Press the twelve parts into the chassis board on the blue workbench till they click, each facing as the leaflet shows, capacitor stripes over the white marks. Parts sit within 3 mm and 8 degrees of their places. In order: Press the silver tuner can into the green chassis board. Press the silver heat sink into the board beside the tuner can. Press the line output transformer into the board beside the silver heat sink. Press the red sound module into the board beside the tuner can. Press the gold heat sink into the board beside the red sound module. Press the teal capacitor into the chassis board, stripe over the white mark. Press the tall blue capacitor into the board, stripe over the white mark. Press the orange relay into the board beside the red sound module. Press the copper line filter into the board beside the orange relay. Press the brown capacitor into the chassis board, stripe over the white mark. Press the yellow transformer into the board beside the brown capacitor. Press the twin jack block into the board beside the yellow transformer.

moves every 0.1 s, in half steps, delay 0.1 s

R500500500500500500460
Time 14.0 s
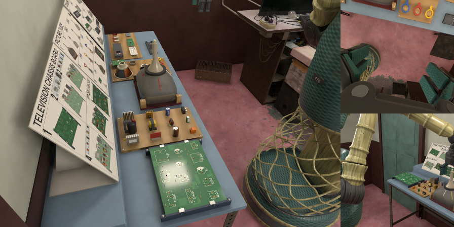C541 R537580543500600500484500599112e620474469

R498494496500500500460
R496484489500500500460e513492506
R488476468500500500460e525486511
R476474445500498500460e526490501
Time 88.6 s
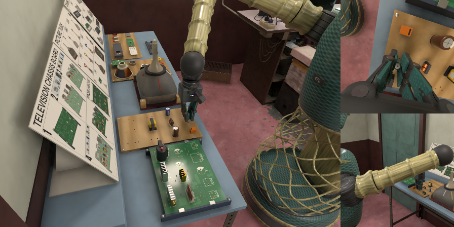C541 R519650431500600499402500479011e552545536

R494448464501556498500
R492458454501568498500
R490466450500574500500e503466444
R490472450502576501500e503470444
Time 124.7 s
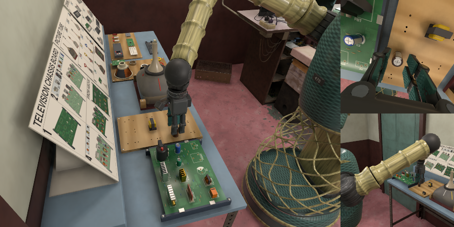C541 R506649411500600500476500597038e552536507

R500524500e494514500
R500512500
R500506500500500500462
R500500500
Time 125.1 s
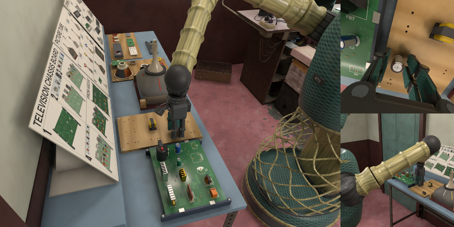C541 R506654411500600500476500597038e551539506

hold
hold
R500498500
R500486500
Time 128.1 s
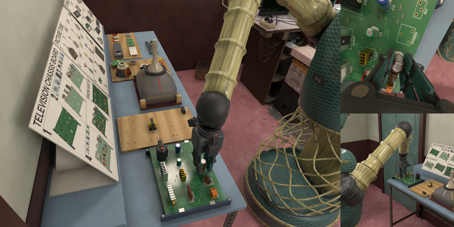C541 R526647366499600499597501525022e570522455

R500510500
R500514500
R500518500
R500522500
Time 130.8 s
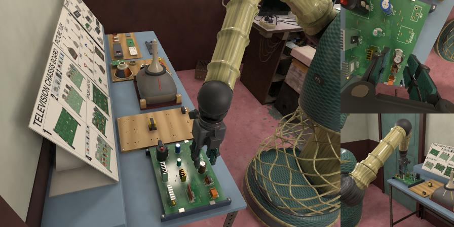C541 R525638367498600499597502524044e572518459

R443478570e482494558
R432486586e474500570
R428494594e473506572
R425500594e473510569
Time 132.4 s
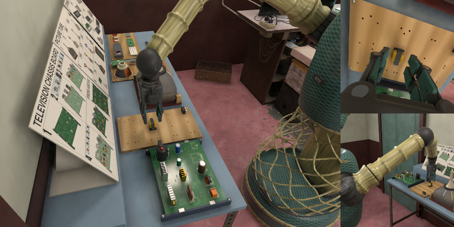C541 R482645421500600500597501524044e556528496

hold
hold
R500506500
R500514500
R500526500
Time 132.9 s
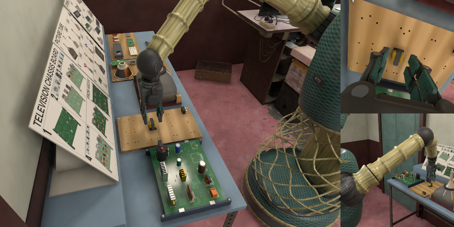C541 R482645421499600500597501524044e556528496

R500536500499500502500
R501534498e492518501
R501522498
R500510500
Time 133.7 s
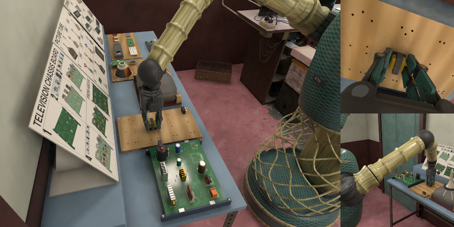C541 R482654421499600499597501524027e554533495

R501498498
R501486498
R503470497
R512450489
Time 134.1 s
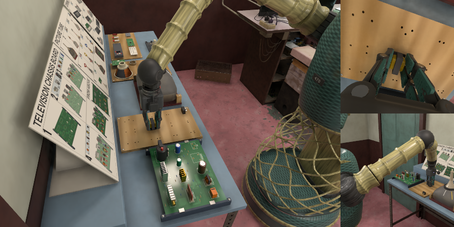C541 R482653421499600499597501524027e554532495

R525434477e520460498
R547434451e526454485
R570446431e530454465
R583462415e532458451
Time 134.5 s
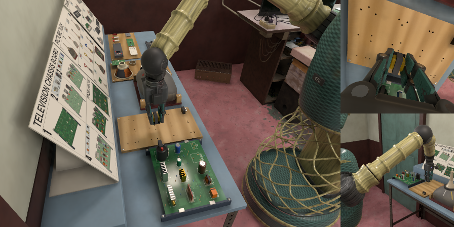C541 R488640416499600499597501524027e559524494

R587476411e530466447
R588490409e528476440
R585502412e525484437
R580516418e521492439
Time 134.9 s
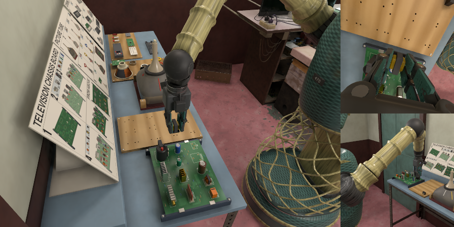C541 R506635396499600499597502524027e566516482

R571526426e517500441
R551540449e506512453
R530546471e499518467
R513538488e494518482
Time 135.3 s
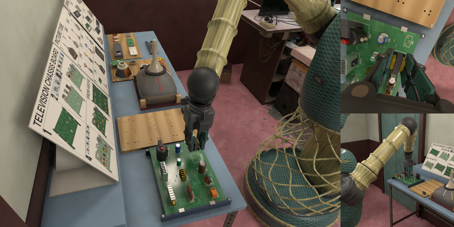C541 R521640381499600500597501524027e569516469

R503524497e495512493
R500510500e496506499
R500504500
hold
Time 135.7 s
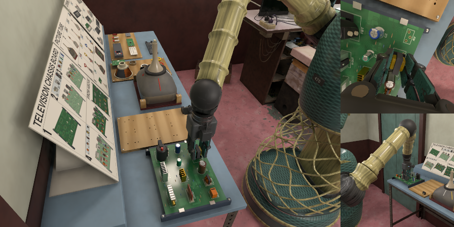C541 R523646379499600499597501524027e568519466

hold
hold
R500502503
R500504503
R500506500
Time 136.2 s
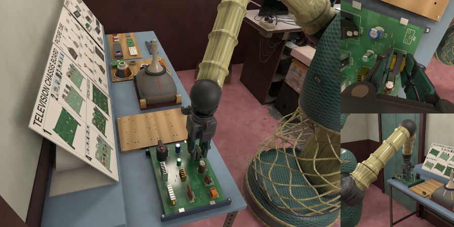C541 R523647379499600499597501524027e568519466

R500508500
R500510500
R500512500
R500516500
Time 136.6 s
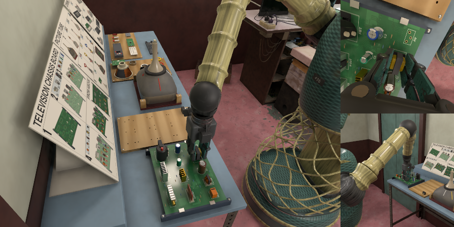C541 R523649379499600499597501524027e568520466

R500518500
R500524500
R499528502
hold
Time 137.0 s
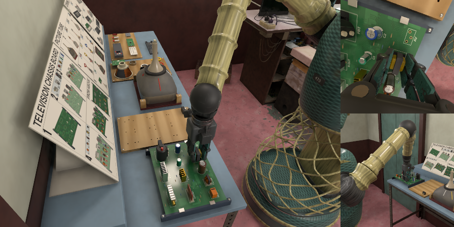C541 R523650379499600499597501524027e568520465

R499524502
R499516502
R499506502
R499500502e497502503
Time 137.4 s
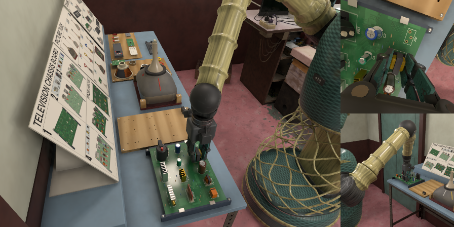C541 R523650379499600499597501524027e568520465

R499496502e496502505
hold
hold
R499500502
R499504502501500498512
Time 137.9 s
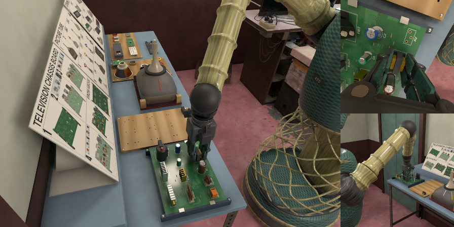C541 R523650379499600499597501524027e567520465

R499506502
hold
hold
hold
hold
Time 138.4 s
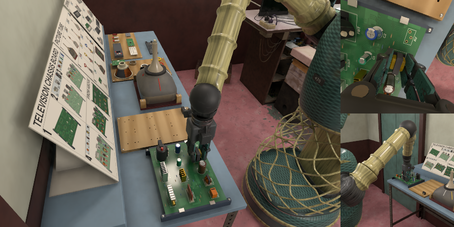C541 R523650379499600499597501524028e567520465

hold
hold
R503496500
R500488500
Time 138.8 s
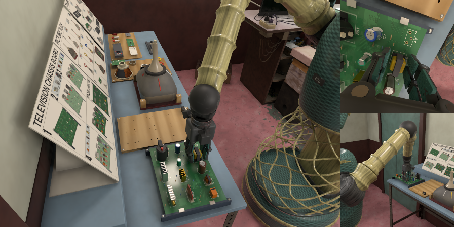C541 R523650380500600499597500524039e567521465

R500476500
R500458500
R500446506e513472519
R499446523e511468533
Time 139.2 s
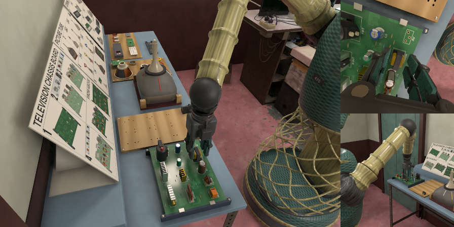C541 R523644380500600499597501524039e569518466

R495454546e509466547
R492462574e507464566
R489472599502500501500e505464583
R489484612e504470590
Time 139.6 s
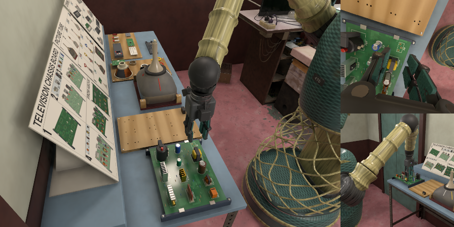C541 R522634392499600499597501524039e571510476

R488492616e504476590
R486500615e504482588
R488508613e505486583
R489518614e503494579
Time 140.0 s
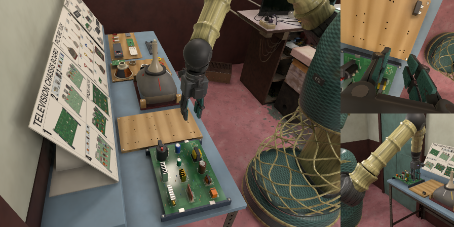C541 R519633417499600499597502525039e572505496

R489524609e502500575
R489534599e498506564
R492542583e494512547
R494546556
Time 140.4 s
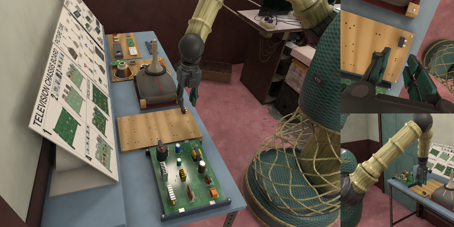C541 R517640440499600499597501525039e572505513

R496544533
R498532514
R500520506
R502510501
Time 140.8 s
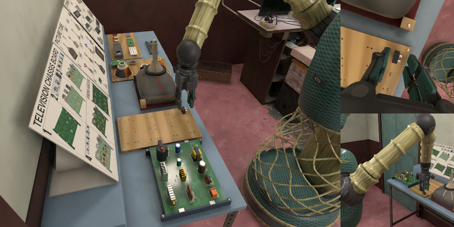C541 R516648446499600500597501525039e570508516

hold
hold
hold
R500506497
R498514496500498500500
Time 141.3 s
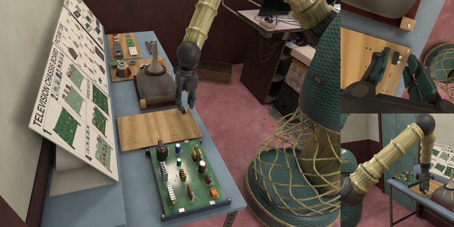C541 R516649447499600500597501524039e569508515

R500524497e487516500
R501526498
R500522500
R498514499
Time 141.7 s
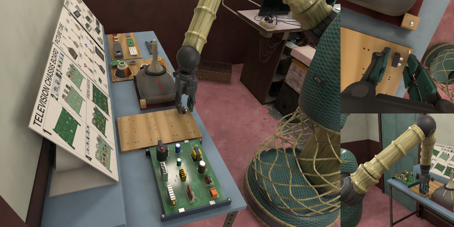C541 R516653446499600500597501525039e567511514

R501508498
R500504500499500502461
hold
hold
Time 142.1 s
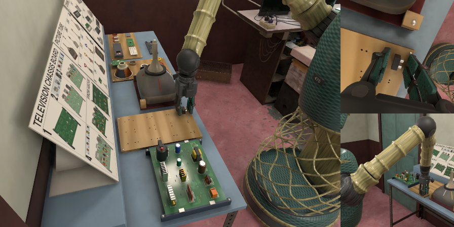C541 R516656446499600500597501525039e566512513

hold
hold
hold
R501498498
R501488498
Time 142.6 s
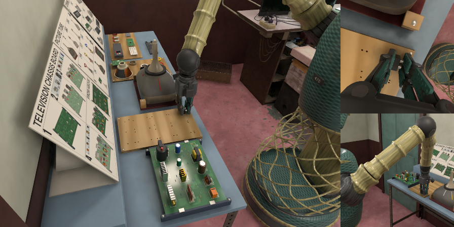C541 R516656446498600499597502525019e566512513

R501474498
R503456490
R504444474e516478503
R507442443501500498500e511482481
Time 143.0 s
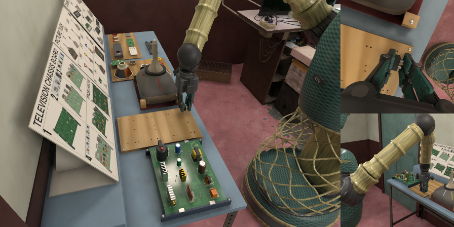C541 R516649444498600499597502525019e569509514

R510448414e508486454
R513464395e505492433
R517478388e501500422
R515492387e496510415
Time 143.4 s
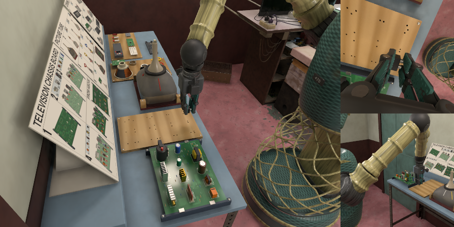C541 R519639425499600500597501525019e571505505

R514504388e493516415
R513516395e492524420
R513526408e491528427
R509532431e491528443
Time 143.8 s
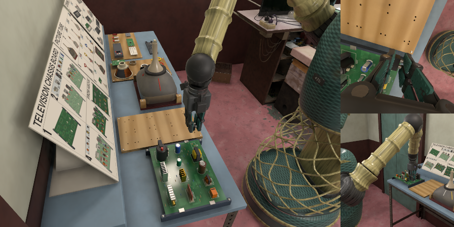C541 R522640402499600500597501525019e570509486

R506536456e491526458
R503530479
R502520494
R500510500
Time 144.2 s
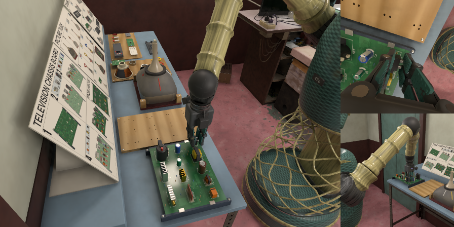C541 R523647393499600500597501525019e568515476

hold
R500502500500502500500
hold
hold
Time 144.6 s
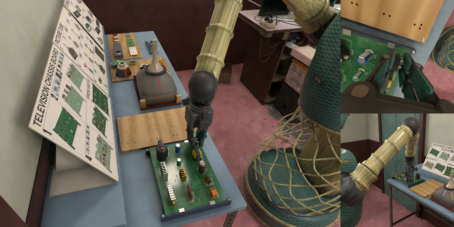C541 R523648393499600500597501524019e567515475

hold
R500502500
R500504500498500499500
R500506500
R500508500
R500510500
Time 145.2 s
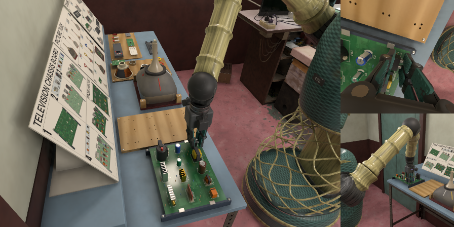C541 R523649393500600499597501524019e567516476

R501512498
R500516500
R500518500
R500520500
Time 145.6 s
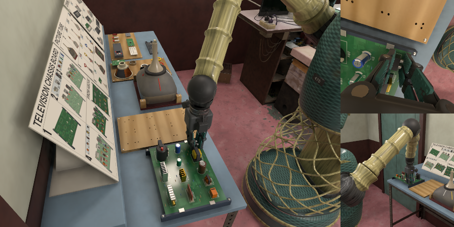C541 R523651393500600499597501524019e566517475

R500522500
hold
hold
R500510500
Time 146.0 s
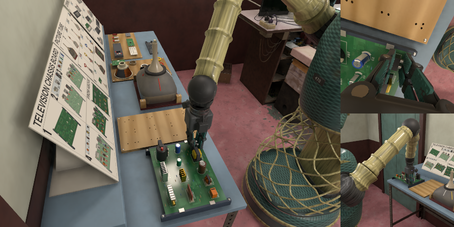C541 R523652393499600499597501524019e567517474

R500502500e498502506
R500496500e496500507
R500494500
R500492500
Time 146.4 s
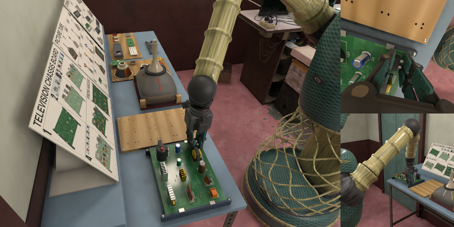C541 R523652393500600499597501524019e566517475

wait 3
R500488500
R500486500
R500484500
hold
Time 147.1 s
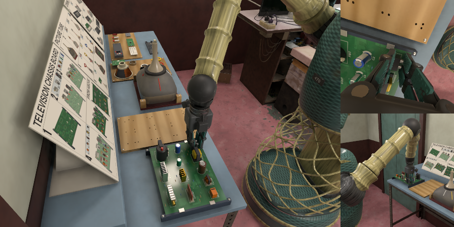C541 R523650393499600499597501524019e567516476

hold
R501500498
hold
hold
